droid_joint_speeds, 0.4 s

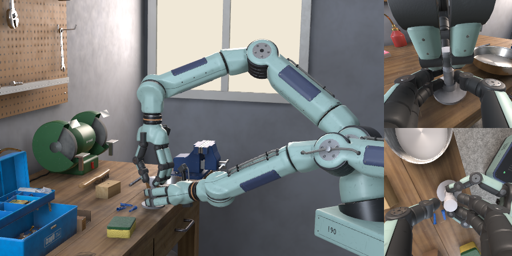R joints 64 32 36 77 -61 80 -157, 488 -684 93, 0 0 -100, -37 93 0, 33, tips 0 -27 176, 15 28 178, -15 28 178. L joints -69 103 -31 38 -23 -26 146, 483 -674 38, 30 -92 -26, -95 -31 0, 15, tips 0 21 176, 15 -15 177, -15 -19 177. Torso joints 516. Camera 1317 1010 573, -49 -86 -17, -87 50 2

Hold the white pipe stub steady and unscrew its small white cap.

[-0.08, -0.04, -0.16, 0.01, 0.12, -0.05, 1.00, 0.78, 0.000, 0.000, 0.000, 0.000, -0.002, 0.000, 0.000, -0.003, 0.000, 0.00, 0.00, 0.00, 0.00, 0.00, 0.00, 0.00, 1.00, 0.000, 0.000, 0.000, 0.000, 0.000, 0.000, 0.000, 0.000, 0.000, 0.000]
